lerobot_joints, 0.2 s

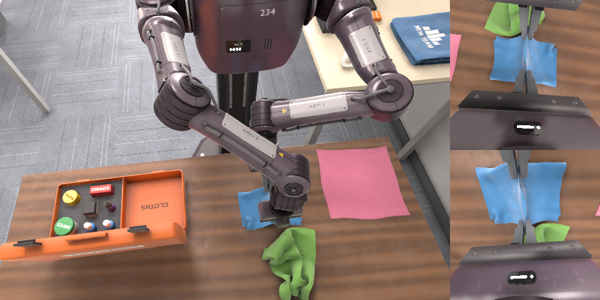R joints 93 -5 -124 65 -61 20 -18, 506 30 55, -6 0 -100, -2 100 0, 4. L joints 79 13 -113 113 -79 -54 15, 407 28 57, 57 1 -82, 1 -100 0, 4. Torso joints 762. Base. Camera 770 -135 939, -50 5 -86, 12 99 -2
{"right_j1.pos": 93.3, "right_j2.pos": -5.0, "right_j3.pos": -123.5, "right_j4.pos": 65.3, "right_j5.pos": -61.0, "right_j6.pos": 19.5, "right_j7.pos": -17.5, "right_grip.pos": 3, "left_j1.pos": 79.3, "left_j2.pos": 12.8, "left_j3.pos": -113.5, "left_j4.pos": 112.7, "left_j5.pos": -78.6, "left_j6.pos": -53.9, "left_j7.pos": 14.8, "left_grip.pos": 3, "t1.pos": 762.2, "forward.pos": 0.0, "left.pos": 0.0, "turn_left.pos": 0.0}

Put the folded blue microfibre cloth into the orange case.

{"right_j1.pos": 94.3, "right_j2.pos": -4.6, "right_j3.pos": -123.0, "right_j4.pos": 66.1, "right_j5.pos": -61.6, "right_j6.pos": 19.9, "right_j7.pos": -17.4, "right_grip.pos": 2, "left_j1.pos": 82.0, "left_j2.pos": 11.8, "left_j3.pos": -114.3, "left_j4.pos": 114.0, "left_j5.pos": -79.5, "left_j6.pos": -51.6, "left_j7.pos": 17.5, "left_grip.pos": 6, "t1.pos": 762.6, "forward.pos": 0.0, "left.pos": 0.0, "turn_left.pos": 0.0}
